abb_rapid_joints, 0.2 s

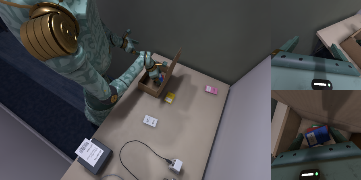R joints 17 8 -48 90 14 -89 -97, 446 -69 42, 54 -7 -84, -12 -99 1, 91. L joints -8 31 -52 114 -28 -78 -73, 336 183 71, 84 15 -53, 18 -98 1, 110. Torso joints 445. Base. Camera 227 -551 765, 5 49 -87, 99 -10 1
T_ROB_R: MoveAbsJ [16.6,7.6,-47.7,89.9,14.0,-89.1,-96.8], vmax, fine, tool0;
T_ROB_R: g_MoveTo 90.8;
T_ROB_L: MoveAbsJ [-8.4,31.2,-51.8,113.7,-27.6,-77.6,-73.3], vmax, fine, tool0;
T_ROB_L: g_MoveTo 110.0;
Set_torso [445.0];
Set_base [0.0,0.0,0.0];

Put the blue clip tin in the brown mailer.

T_ROB_R: MoveAbsJ [16.5,7.6,-47.6,90.2,14.1,-89.4,-96.8], vmax, fine, tool0;
